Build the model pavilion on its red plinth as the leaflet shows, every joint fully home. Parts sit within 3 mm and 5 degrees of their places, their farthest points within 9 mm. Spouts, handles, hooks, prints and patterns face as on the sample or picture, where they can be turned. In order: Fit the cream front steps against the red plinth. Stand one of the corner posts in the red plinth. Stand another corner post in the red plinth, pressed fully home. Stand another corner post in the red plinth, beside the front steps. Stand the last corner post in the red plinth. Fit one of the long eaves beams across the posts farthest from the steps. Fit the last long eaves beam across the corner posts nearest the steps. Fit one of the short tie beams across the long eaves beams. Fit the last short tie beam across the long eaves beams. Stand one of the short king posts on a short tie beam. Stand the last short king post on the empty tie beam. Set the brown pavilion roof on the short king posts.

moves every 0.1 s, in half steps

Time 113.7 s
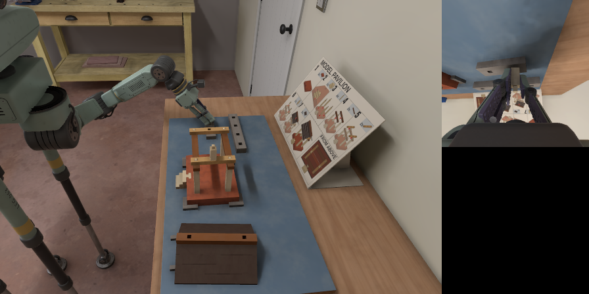C540 R493651475563577495509499600015e381654495

R500442472500498500500
R501406446500496497500
R500406422498496499500
R504422417498492499500
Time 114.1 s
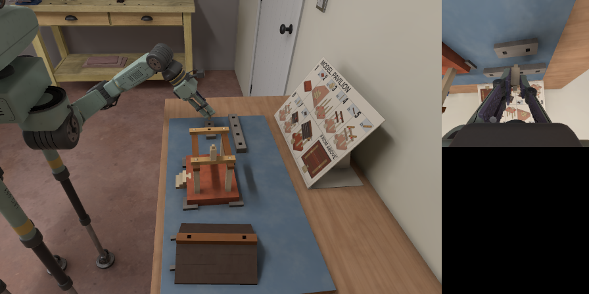C540 R493636465564577497506499600015e388642499

R504428417498492499500
R501424415500492500500
R502426413500492500500
R504430414500492500500
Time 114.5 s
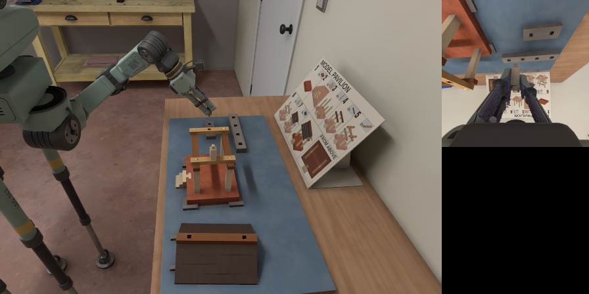C540 R493621447564577501499500600015e401624499

R505432410498492499500
R503442409498492499500e557400472
R502464403498490499500e545394467
R501486408498490499500e545416465
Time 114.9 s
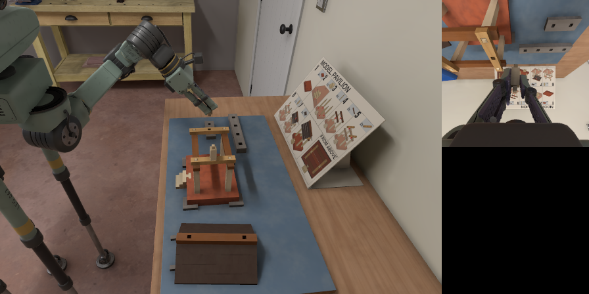C540 R494609428564577505492500600015e414603494

R501500433498494499500
R501506464
R502508488
R500506497500500500500
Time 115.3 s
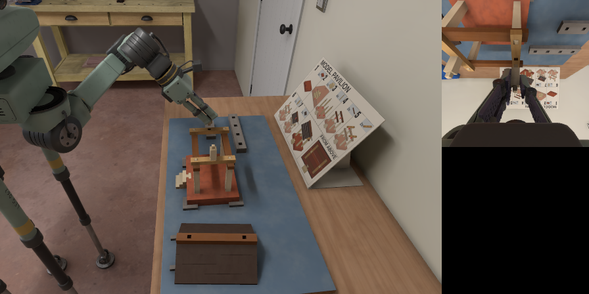C540 R494610418564576506489501599015e419597490

R500506500
R500506500
hold
hold
